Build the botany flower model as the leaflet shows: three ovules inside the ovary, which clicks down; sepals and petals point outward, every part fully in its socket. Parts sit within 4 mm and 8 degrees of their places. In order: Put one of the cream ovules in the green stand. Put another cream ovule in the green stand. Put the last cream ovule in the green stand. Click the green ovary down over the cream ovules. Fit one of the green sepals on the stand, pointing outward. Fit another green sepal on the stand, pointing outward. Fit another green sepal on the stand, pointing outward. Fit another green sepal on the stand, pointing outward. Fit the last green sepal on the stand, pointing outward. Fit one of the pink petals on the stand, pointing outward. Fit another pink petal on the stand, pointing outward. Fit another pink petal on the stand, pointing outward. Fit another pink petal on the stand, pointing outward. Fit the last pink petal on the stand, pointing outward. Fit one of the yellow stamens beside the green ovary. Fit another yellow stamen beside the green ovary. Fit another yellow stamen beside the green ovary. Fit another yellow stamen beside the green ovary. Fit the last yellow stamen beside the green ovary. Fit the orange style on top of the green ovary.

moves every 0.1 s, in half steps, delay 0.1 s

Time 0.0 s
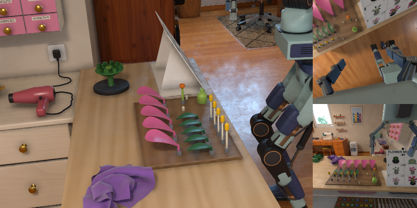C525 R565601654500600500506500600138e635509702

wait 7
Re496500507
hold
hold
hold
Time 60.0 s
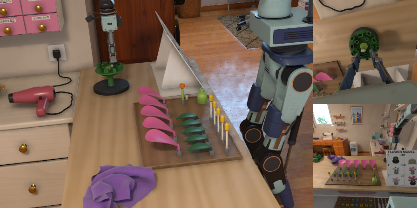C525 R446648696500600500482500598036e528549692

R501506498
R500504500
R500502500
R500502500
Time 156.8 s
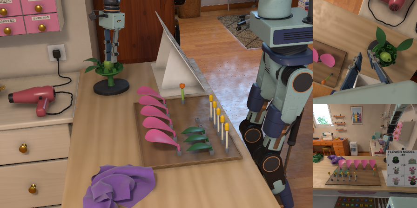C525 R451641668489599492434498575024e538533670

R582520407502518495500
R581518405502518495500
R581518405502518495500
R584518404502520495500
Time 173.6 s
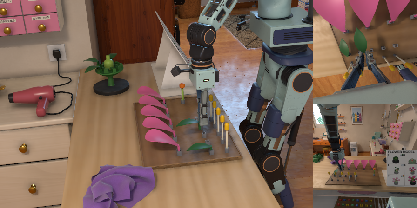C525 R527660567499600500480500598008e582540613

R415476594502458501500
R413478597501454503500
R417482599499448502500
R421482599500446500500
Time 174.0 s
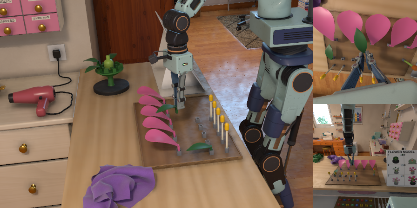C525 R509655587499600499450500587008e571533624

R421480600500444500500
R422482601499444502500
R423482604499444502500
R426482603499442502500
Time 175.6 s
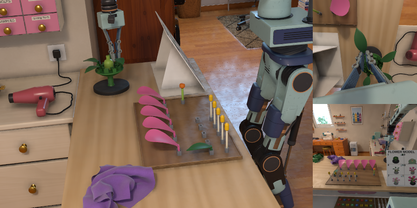C525 R450641679503600496409501459008e532541684

R475514546501490503500
R486520527502494501500
R493518510
R497514503500500500500
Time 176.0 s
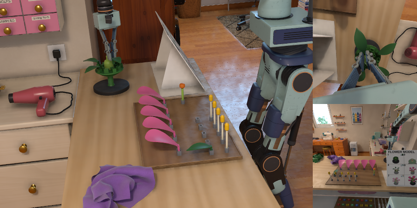C525 R445644687503600496412501453008e528549690

R500510500
R500508500
R500504500
R500502500
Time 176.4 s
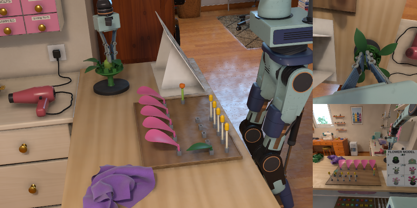C525 R445646687503600496412501453008e528551690

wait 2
R501502498
R501504494
R501508494
R500510496
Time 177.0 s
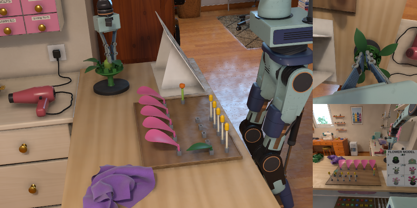C525 R445647686503600496412501453008e528552690

R500510500
R500510500
R500510500
R500512500
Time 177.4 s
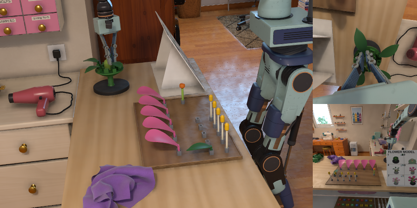C525 R445649686502600496412500453008e527553690

R500512500
R500510500
R500510500
R500510500
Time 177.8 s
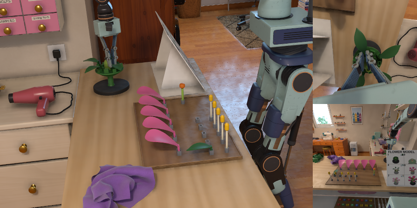C525 R445651686503600496412501453008e527554690

R500508500
hold
hold
R500500500
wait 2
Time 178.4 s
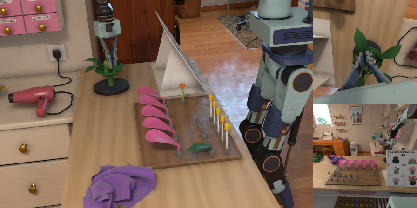C525 R445652686503600496412500453008e527554690

hold
R500500500500500500510
R500500500500500500509
hold
hold
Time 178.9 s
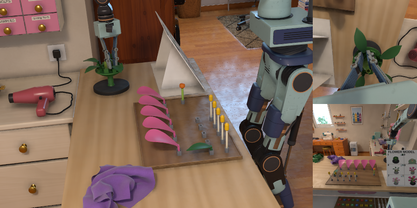C525 R445652686503600496412500453017e527554690

R500492500
R500472500
R505452489500502500500
R514440463500512500500
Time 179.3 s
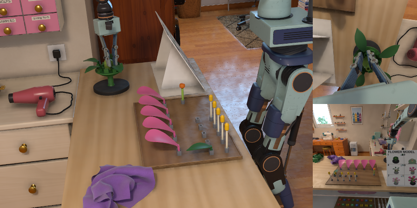C525 R445648686502600496412500453017e527553690

R526450431500524500507
R540482404500538500500
R551510389500548500500
R557520385503554499500
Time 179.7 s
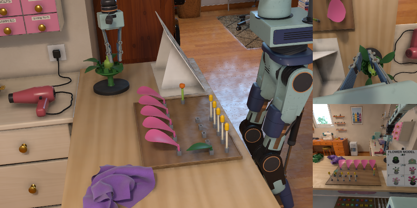C525 R452641670501600496404500474024e532540683

R558520388503556499500
R561520387500558500500
R563520392500556500500
R566518391501556498500e538486418
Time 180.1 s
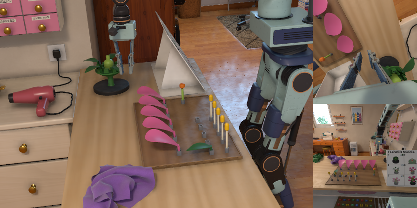C525 R465646645499600497401500515024e539532667

R567518392501556498500
R568518390501554498500
R568516395501552498500
R570516395501550498500
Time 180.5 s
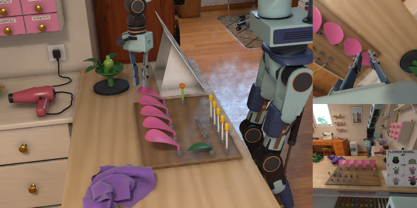C525 R481650619499600498419500558024e550530646

R572516396500548500500
R574516397500546500500
R576516398501544498500
R574514397501540498500
